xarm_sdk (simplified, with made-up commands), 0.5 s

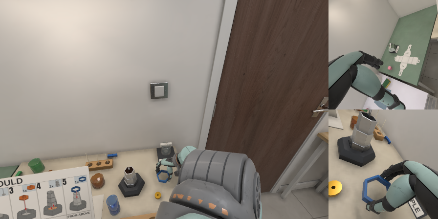R 208 -517 51, 8 25 -97, 95 -30 1, 53, tips 13 6 105, 20 72 106, 6 72 105. L 306 469 558, 0 0 -100, -100 0 0, 81, tips 13 10 103, 18 -89 104, 3 -90 105. Base. Head -67 33. Camera 31 -81 747, 32 -77 -56, -92 -39 1
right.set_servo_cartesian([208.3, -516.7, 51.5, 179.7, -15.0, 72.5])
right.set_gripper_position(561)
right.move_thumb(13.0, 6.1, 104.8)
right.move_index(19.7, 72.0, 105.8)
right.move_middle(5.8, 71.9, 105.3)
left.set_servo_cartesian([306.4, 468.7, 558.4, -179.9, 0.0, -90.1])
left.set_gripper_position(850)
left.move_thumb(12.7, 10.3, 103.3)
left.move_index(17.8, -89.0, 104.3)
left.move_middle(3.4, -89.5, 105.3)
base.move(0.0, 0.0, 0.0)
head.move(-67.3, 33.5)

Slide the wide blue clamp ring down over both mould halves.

right.set_servo_cartesian([247.9, -492.4, 143.6, 179.9, -14.9, 60.0])
right.set_gripper_position(409)
right.move_thumb(13.8, 21.7, 103.7)
right.move_index(18.9, 63.7, 105.8)
right.move_middle(5.6, 63.5, 104.2)
left.set_servo_cartesian([305.5, 468.5, 558.7, -179.9, 0.0, -90.1])
head.move(-67.2, 33.5)
